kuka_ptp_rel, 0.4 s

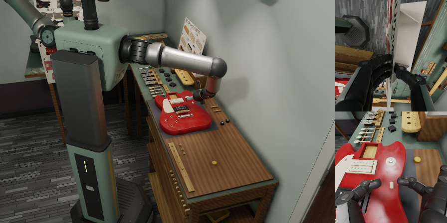R joints 61 82 -111 96 0 18 151, 494 -400 89, 54 53 -66, 70 -71 0, 31, tips 0 -29 128, 23 103 129, 0 20 130, -23 102 129. L joints 158 62 -147 118 -84 22 -3, 433 413 402, 6 5 -100, 72 69 8, 0, tips 0 9 144, 23 -7 146, 0 -6 146, -23 -6 145. Torso joints 866. Base. Camera -1059 -747 1122, 77 26 -59, 33 -94 2

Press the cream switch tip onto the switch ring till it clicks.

R: PTP_REL {A1 -0.20, A2 -0.08, A3 -0.08, A4 -0.20, A5 0.30, A6 0.12, A7 -0.02}
R: GRIP(21.8)
R: SET_thumb({thumb_x 0.0, thumb_y 4.9, thumb_z 0.0})
L: PTP_REL {A1 0.11, A2 0.07, A3 0.00, A4 0.11, A5 -0.07, A6 -0.01, A7 0.04}
